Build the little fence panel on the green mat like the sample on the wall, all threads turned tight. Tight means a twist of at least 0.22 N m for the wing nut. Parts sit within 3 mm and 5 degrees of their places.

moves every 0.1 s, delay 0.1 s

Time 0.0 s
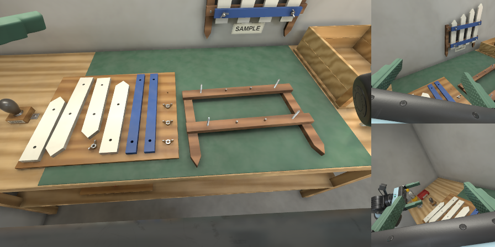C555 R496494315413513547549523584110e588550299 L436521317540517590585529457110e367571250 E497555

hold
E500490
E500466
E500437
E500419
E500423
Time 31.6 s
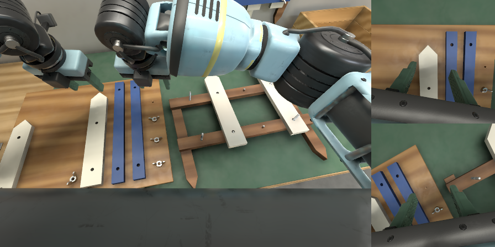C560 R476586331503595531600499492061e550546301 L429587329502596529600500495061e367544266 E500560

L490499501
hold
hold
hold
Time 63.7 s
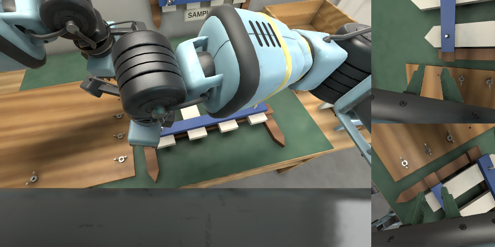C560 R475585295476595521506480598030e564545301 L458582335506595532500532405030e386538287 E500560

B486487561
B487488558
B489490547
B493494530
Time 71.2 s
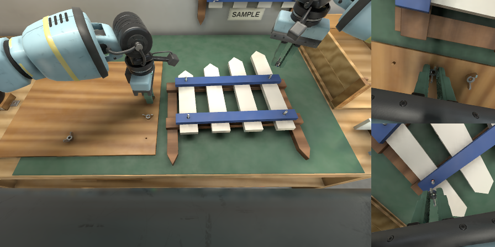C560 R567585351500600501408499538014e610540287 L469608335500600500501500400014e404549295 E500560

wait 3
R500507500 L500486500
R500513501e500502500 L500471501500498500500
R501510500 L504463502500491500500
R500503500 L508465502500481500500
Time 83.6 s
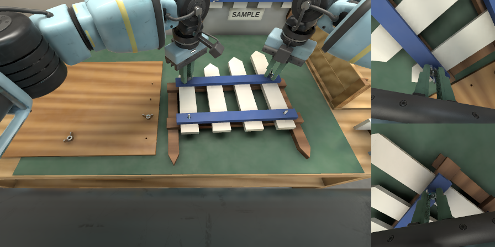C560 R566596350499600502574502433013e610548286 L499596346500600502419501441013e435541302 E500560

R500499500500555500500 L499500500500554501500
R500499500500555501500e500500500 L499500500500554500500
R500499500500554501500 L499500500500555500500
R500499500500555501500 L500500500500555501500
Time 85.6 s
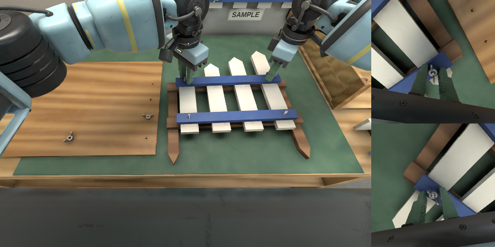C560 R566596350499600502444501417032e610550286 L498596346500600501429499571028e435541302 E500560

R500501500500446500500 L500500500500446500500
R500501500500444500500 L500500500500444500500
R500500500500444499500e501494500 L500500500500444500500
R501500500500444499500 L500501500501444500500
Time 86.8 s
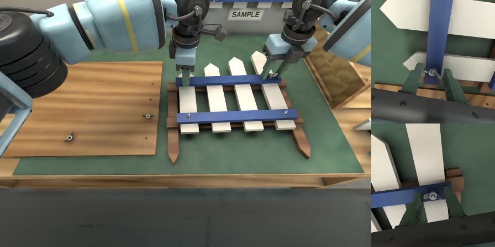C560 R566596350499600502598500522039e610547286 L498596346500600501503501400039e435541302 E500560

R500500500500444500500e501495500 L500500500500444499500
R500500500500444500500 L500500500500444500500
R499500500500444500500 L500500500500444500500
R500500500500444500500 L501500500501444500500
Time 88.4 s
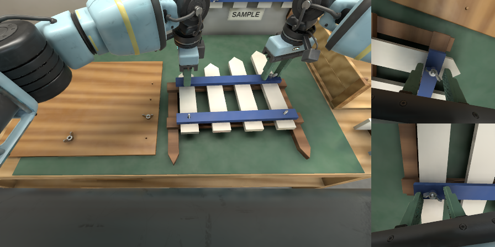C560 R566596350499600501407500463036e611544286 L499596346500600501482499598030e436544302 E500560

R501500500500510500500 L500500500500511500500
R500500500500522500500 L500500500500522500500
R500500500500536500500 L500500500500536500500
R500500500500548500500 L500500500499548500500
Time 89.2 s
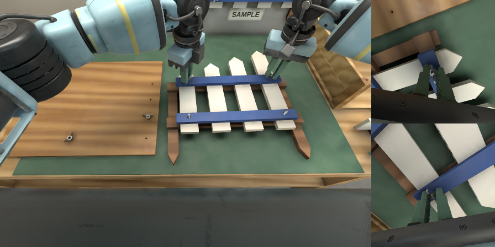C560 R567596350500600502410499543013e611544286 L499596346500600501560499580013e435543302 E500560

R499500500500554501500 L500500500500554500500
R499500500500554501500 L500500500500555500500
R499500500500555501500 L500500500500555501500
R499500500500555500500 L500500500500555501500
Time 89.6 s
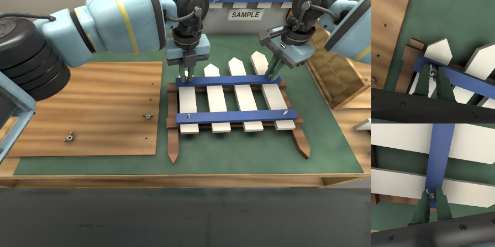C560 R567596350499600502469498595013e611545286 L499596346500600501599499513013e435543302 E500560

R499500501500555500500 L500500500500555500500
R499500501500554501500 L500500500499554500500
R499500500500555501500e501498500 L500500499499555500500
R500500500500555501500 L501500499500555500500
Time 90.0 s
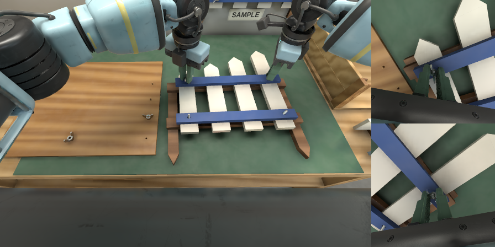C560 R567596350500600501547499588013e610547286 L498596346500600501578501437013e435542302 E500560

R500499500500555500500 L501500500500555500500
R500499500500555500500 L501500500500555500500
R500499500500554500500 L500500500500555500500
R500499500500555500500 L500500500500555500500
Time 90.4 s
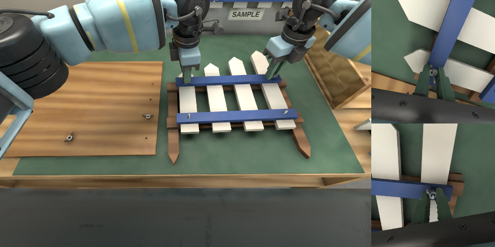C560 R567596350499600501596500527013e611546286 L499596346500600501508501400013e435542302 E500560

R500499500500555500500 L500500500500555501500
R500499500500555501500 L500500500500555501500
R500499500500555501500 L500500499499555500500
R500499500500555500500 L500500499499554500500
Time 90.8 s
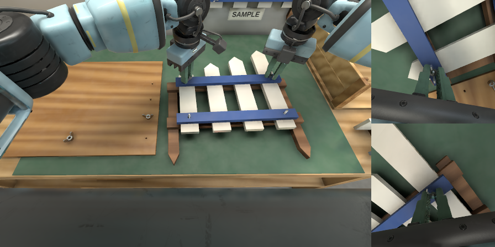C560 R566596350499600501586501449013e610548286 L499596346500600502433501426013e435541302 E500560

R500499500500555500500 L500499500499554501500
R500499500500555500500 L499499500500555501500
R500499500500555500500 L499499500500555500500
R500499500500554501500e500499500 L499499500500555500500
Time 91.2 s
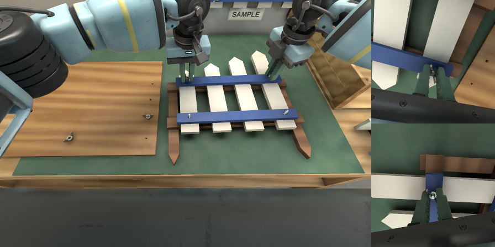C560 R566596350499600502522502403013e610549286 L499596346500600501400500497013e435541302 E500560

R500499500500555501500 L500499500500555500500
R501499500500551500500 L500499500500551501500
R500500500500532500500 L500500500500532501500
R500499500500512500500 L500500500500512500500
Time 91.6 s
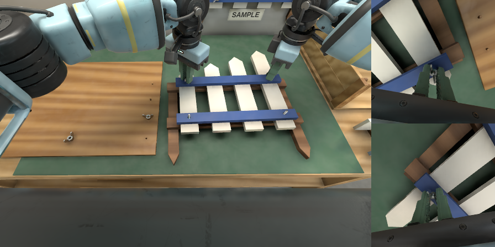C560 R566596350499600502447501415013e610550286 L499596346500600501427499569013e435541302 E500560

hold
hold
R500499500500496500526 L500500500500496500526
R500500500500489500500 L500500500500489500500
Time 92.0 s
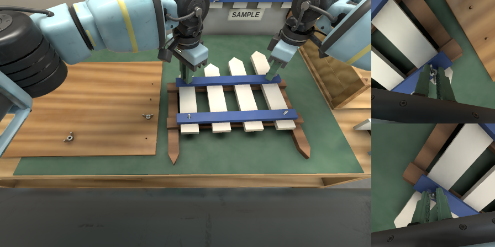C560 R566596350499600502438501422013e610550286 L499596346500600501435499576013e435541302 E500560

R501500500500471500500 L500500500500471500500
R501501500500454500500 L500500500500454500500
R500500500500446499500 L500500500500446500500
R500500500500445499500 L500500500500444500500
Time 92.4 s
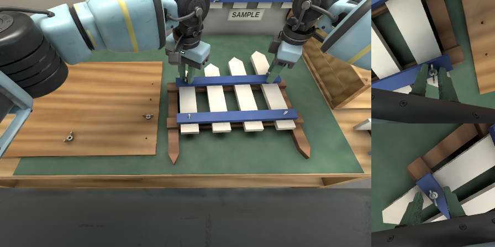C560 R567596350499600502474501404039e610550286 L499596346500600501410499545027e436541302 E500560

R500500500500444500500 L500500500501444500500
R500500500500444500500 L500500500501444500500
R500500500501444500500 L500500500500444499500
R500500500501444500500 L500500500500444499500
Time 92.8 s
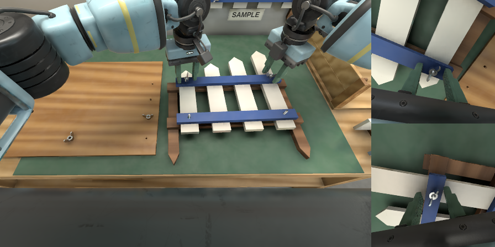C560 R567596350499600501553501415039e610549286 L499596346500600501407500465039e436542302 E500560

R500500500500444499500e501494500 L500501500500444500500
R500500500500444499500 L500500500500444500500e500497500
R500500500500444500500 L500500500501444500500
R500500500500444500500 L500499500501444500500
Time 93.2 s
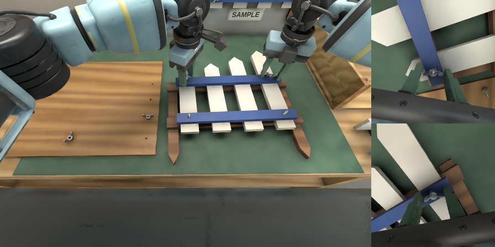C560 R567596350500600502598501481039e610547286 L499597346500600501463501407039e436542302 E500560

R500500500500444500500 L500500499500444500500
R500500500500444500500 L500500500500444499500
R500500500500444500500 L500501500500444500500
R500500500500444500500 L500500500500444500500
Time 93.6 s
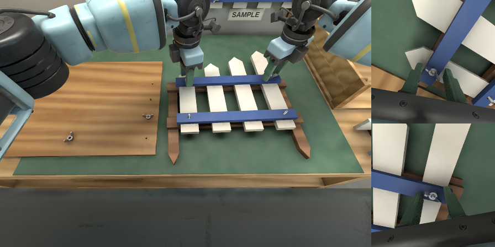C560 R567596350499600501580500559039e610547286 L499596346500600501543501410039e435542302 E500560

R500500500500444500500 L501500500501444500500
R500500500501444500500 L500500500501444500500
R500500500501444500500 L500500500500444500500
R500500500500444499500e500496500 L500500500500444500500
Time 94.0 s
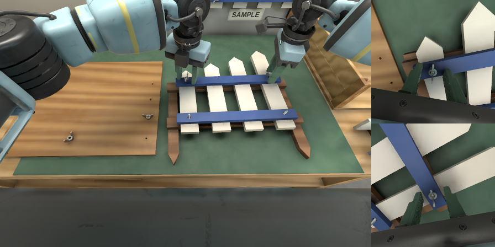C560 R567596350499600502510498599039e611546286 L499597346500600501596501471039e436542302 E500560

R500500500500444499500 L500500500501444500500
R500500500500444500500 L500500500501444500500
R500500500500444500500 L500500500500444499500
R500500500500444500500 L500500500500444499500
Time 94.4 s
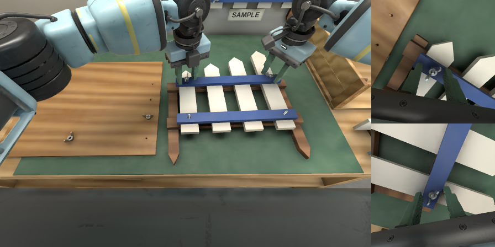C560 R567596350499600502434498575039e611545286 L499597346500600502586499551039e436543302 E500560

R499500500500444500500 L499500500500444500500
R500500500500444500500 L500500500500444500500
R500500500501444499500 L500500500500444500500
R500500500501448499461e501495500 L500500500500448500461
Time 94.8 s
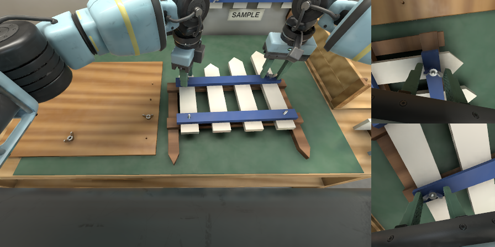C560 R567596350499600501400499502039e611545286 L499597346500600501521499598039e436544302 E500560

R500500500500469500500 L500500500500469500500
R500500500499493500500 L500500500500493500500
R501500500500510500500 L500500500500510500500
R499500500500521500500 L501500500500522500500
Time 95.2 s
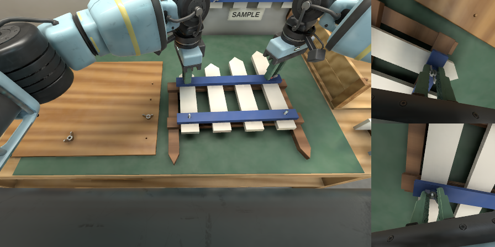C560 R567596350499600501410500457014e611543286 L499596346500600501474499597014e436545302 E500560

R499500500500536500500 L501500500500536500500
R499500500500548500500 L501500500500548500500
R499500500500554501500 L501500500500554500500
R499500500500555501500 L501500499499555500500
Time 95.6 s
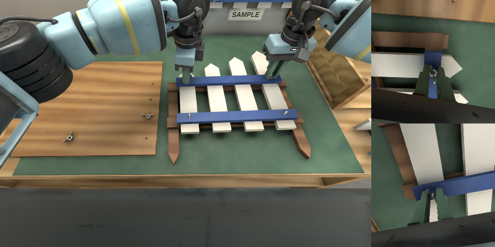C560 R567596350500600502400500504013e611544286 L499596346500600501523499597013e436544302 E500560

R499499500500555501500 L500500499499555500500
R499499500500555501500 L500500499500555500500
R499499500500555501500e500499500 L500500499500555500500
R499499500500555501500 L501500500500555500500
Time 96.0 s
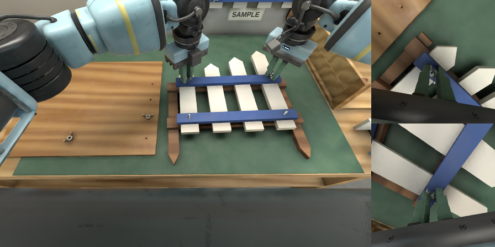C560 R567596350500600501434499575013e611545286 L498596346500600501586499551013e435543302 E500560

R499499500500554500500 L501500500500555500500
R499499500500555500500 L501499500500555500500
R499499500500555501500 L500499500500555501500
R499499500500555501500 L500499500500555501500
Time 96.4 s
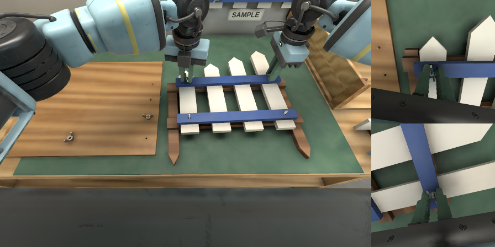C560 R567596350500600501509499600013e610546286 L499597346500600501596500472013e435543302 E500560

R500499500500555500500 L500499500500555500500
R500499500500555500500 L500499500499554500500
R500499500500555500500e501500499 L500499500499554500500
R500499500500554500500 L500499500500554500500
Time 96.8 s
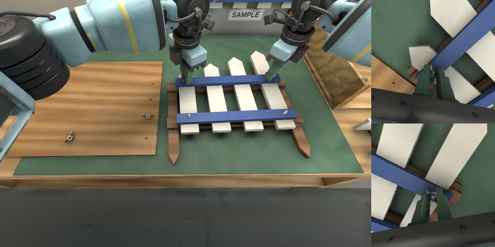C560 R567596350499600501578500562013e610547286 L499597346500600501546501411013e436542302 E500560

R500499500500555500500 L500499500500555500500
R500499500500555500500 L499499500500555500500
R500499500500555500500 L499500499500555500500
R500499500500554500500 L499500499500555501500
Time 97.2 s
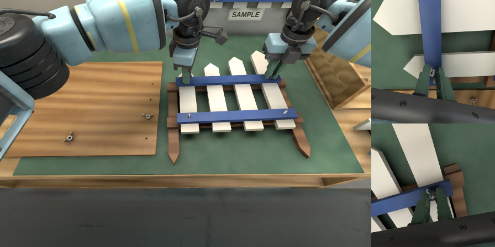C560 R566596350499600501599501487013e610548286 L499596346500600501468501405013e435542302 E500560

R501499500500555501500e501498500 L500500500500555501500
R501499500500555501500 L500499500500555501500
R501499499500555500500 L500499500500554500500
R500499500500555500500 L499499500499555500500
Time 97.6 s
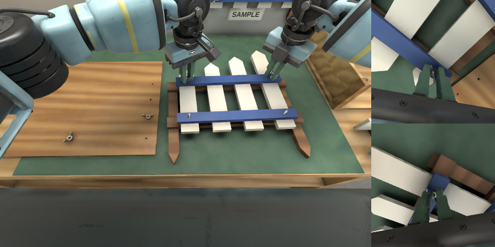C560 R566596350499600501559502419013e610548286 L499596346500600502410501457013e435541302 E500560

R500499500500555500500 L499499500499555501500
R500499500500554500500 L499499500500554501500
R500499499500555500500 L500499499500555500500
R500499500500551500500 L500499499500551500500
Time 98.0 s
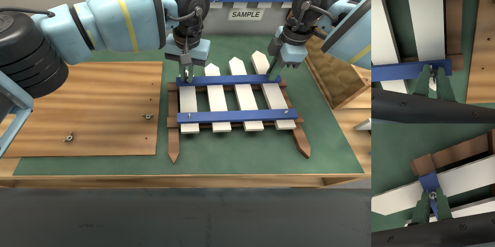C560 R567596350499600502483502402013e610549286 L499596346500600501407500536013e435541302 E500560

R500499500500533500500 L500499500500533500500
hold
hold
hold
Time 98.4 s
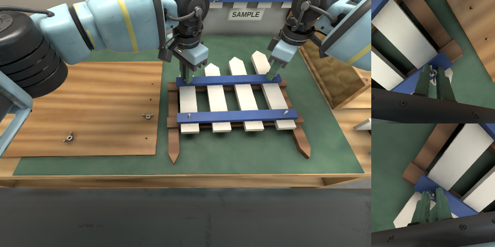C560 R567596350500600502438501421013e610550286 L499596346500600501434499575013e435541302 E500560

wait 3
L500498499
hold
hold
L501499500
R500499500500500500526 L501499500500500500526
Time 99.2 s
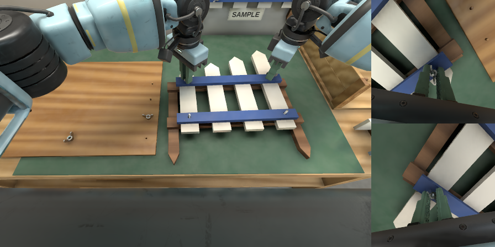C560 R567596350500600502438501421013e610550286 L499596346500600501434499575013e435541302 E500560

R500500500500497500500 L501499500500496500500
R500500500500490500500 L500499500500490500500
R500501500500473500500 L500500500500474500500
R500500500500458500500 L500501500500458500500
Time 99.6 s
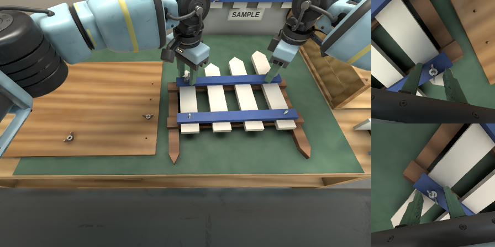C560 R567596350500600502448502415039e610550286 L499596346500600501426499567039e436541302 E500560

R500500500500451500500 L500501500500450500500
R501500500500449500500 L500500500500449500500
R501501500500449499500e501494500 L500500500500449500500
R500500500500449499500 L500500500500449500500
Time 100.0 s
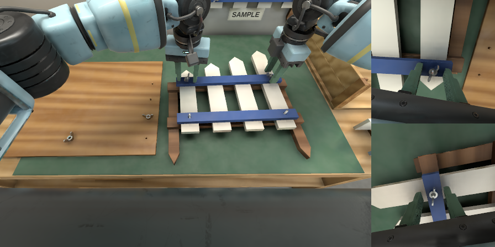C560 R567596350499600502517502401039e610550286 L499596346500600501400500502039e436541302 E500560

R499499500500448500500 L499500500501448500500
R500500499500448500500 L500500500501449500500
R500500500500449500500 L500500500500449499500
R500500500500449500500 L500500500500448499500e498498500
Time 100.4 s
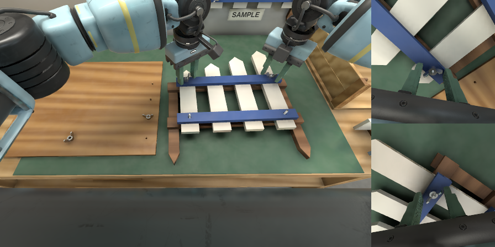C560 R567596350499600501580501440039e610548286 L499596346500600501426501433039e436542302 E500560

R500500500501449500500 L499501500500448500500
R500500500501449500500 L500500500500449500500
R500500500500448499500 L501499500500449500500
R500500500500452499461 L500500500500453500461
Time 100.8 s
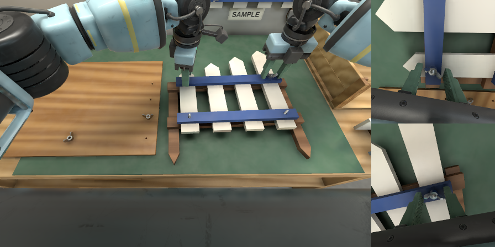C560 R567596350499600502599501512039e610547286 L499596346500600501493501400039e436541302 E500560

R500500500500472500500 L500500500500472500500
R500500500500494500500 L500500500501494500500
R500500500500511500500 L500500500501510500500
R499500500500522501500e500498500 L500500499500521500500
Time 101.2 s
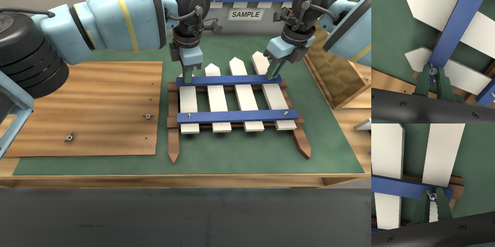C560 R567596350500600501591500542013e610547286 L499596346500600502524502403013e436541302 E500560

R499500500500536501500 L500500499499533500500
R499500500500549500500 L501500500499543500500
R499500500500555500500 L501500500500547500500
R499500500500556501500 L501500500500547500500
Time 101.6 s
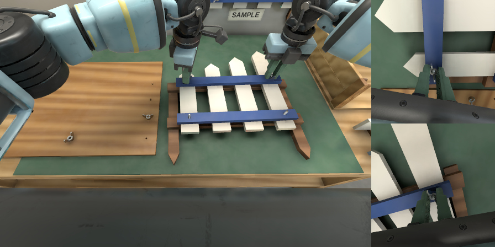C560 R567596350500600501599500485013e610547286 L499596347500600501473501404013e436541302 E500560

R499499500500556501500 L501500500500548500500
R498499500500554501500 L501500499500547500500
R498499500500548501500 L500500499500543500500
R498499501500541501500e500500500 L500500499499539500500
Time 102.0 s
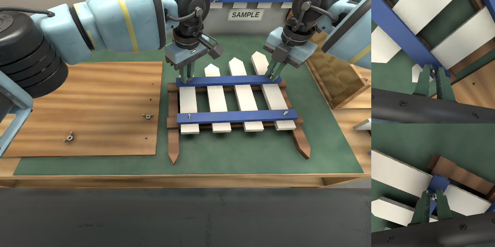C560 R567596350500600501558501419013e610549286 L499596346500600502418501443013e435541302 E500560

R498499501500537500500 L501500500499537500500
R499499501501534500500 L501500500499534500500
R499499501501522501500 L501500499500523500500
hold
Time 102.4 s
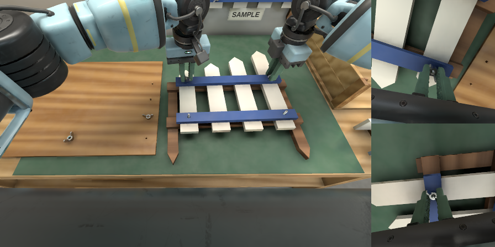C560 R567596350500600501513501401014e610549286 L499596347500600501401500487014e436541302 E500560

R499499501501503501500
hold
hold
R499499501501495500500 L501500499500495500500
R499499501501489500520 L501500499500489500520
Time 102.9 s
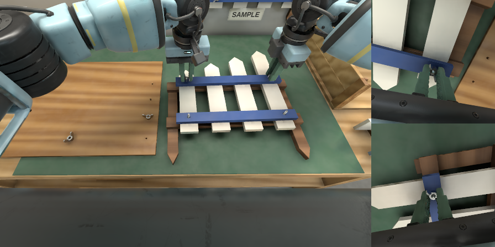C560 R567596350500600501510501400014e610549286 L499596347500600502400500491014e435541302 E500560

R500499501501491501500 L501500499500491500500
R500500501
R501501501500500500500
R500498500500501500500 L500498500
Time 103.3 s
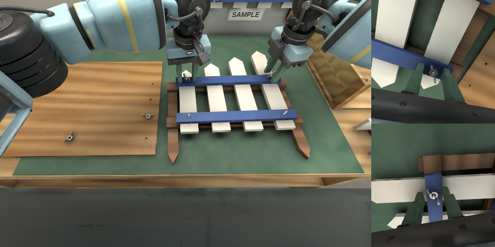C560 R567596350499600502521502402034e610549286 L499596346500600502402500481034e436541302 E500560

R500485500500505500500 L500486500500504500500
R497472499500506499496 L498474499500506500496
R484472492500492498500 L487472492499496499500
R469480485500475496500 L474480483499482498500
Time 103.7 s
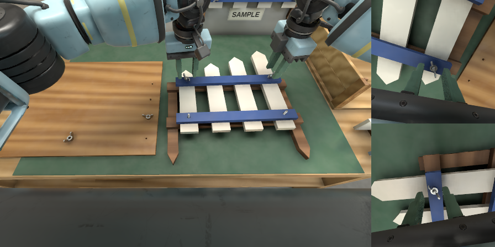C560 R566590350500600502515502401032e610547286 L499590346500600502401500485031e435538302 E500560

R457490481500461494500 L463489477499470496500
R452496480500454494500e480493513 L459496473499462496500
R451500479499452494500 L457500471499459496500
R452500479500452494500e477489513 L458500471499458496500
